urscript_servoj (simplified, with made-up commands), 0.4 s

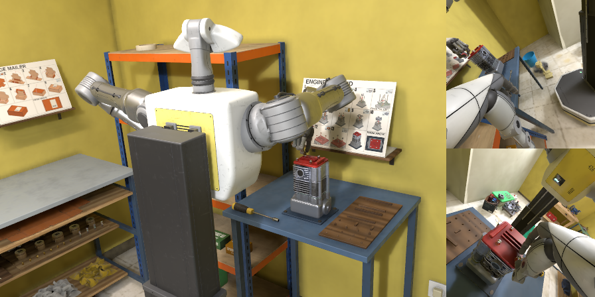R joints 91 17 -104 40 -46 103 29, 618 -7 244, 0 2 -100, -100 -10 -1, 5, tips 17 35 122, 18 67 124, 7 47 80, -10 43 71. L joints 17 102 -67 141 80 -16 -36, 311 360 116, 0 0 -100, -30 95 0, 74, tips 9 10 133, 16 -112 134, 6 -47 81, -11 -43 72. Torso joints 875. Base. Camera -827 -789 817, 73 61 -31, 62 -78 -8
right: servoj([1.5906, 0.2989, -1.8195, 0.6962, -0.7959, 1.7936, 0.5023])
right: rq_move(242)
right: set_thumb([0.017, 0.035, 0.122])
right: set_index([0.018, 0.067, 0.124])
right: set_middle([0.007, 0.047, 0.080])
right: set_ring([-0.010, 0.043, 0.071])
left: servoj([0.2946, 1.7794, -1.1722, 2.4626, 1.3980, -0.2743, -0.6201])
left: rq_move(74)
left: set_thumb([0.009, 0.010, 0.133])
left: set_index([0.016, -0.112, 0.134])
left: set_middle([0.006, -0.047, 0.081])
left: set_ring([-0.011, -0.043, 0.072])
set_torso([0.875])
set_base([0.000, 0.000, 0.0000])

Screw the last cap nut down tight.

right: servoj([1.7283, 0.2204, -1.9375, 0.8231, -1.0850, 1.8175, -0.1584])
left: servoj([0.2957, 1.7816, -1.1713, 2.4653, 1.3999, -0.2743, -0.6198])
left: rq_move(73)
left: set_index([0.017, -0.113, 0.134])
set_torso([0.874])
set_base([0.000, 0.000, 0.0004])
